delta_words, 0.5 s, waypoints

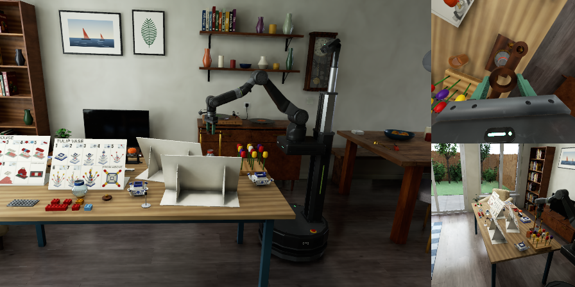R -19 485 2053, 0 100 0, -56 0 83, 59. Base. Camera 732, 1 27 96, 100 -3 0

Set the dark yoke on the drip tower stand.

R right 1 down 61 close 10 B500500500
